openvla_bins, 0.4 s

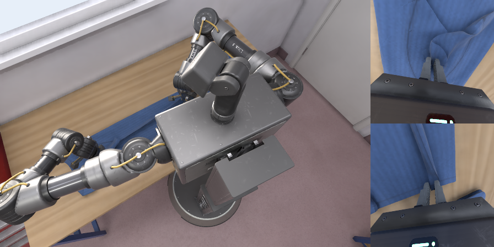R -7 -124 1142, -15 12 98, -49 -87 3, 13. L -400 161 1012, -3 33 94, -52 -81 27, 9. Base. Camera 1021, -2 -41 -91

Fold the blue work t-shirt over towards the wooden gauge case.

129 127 121 118 134 125 64 128 125 124 122 131 127 71 128 128 128
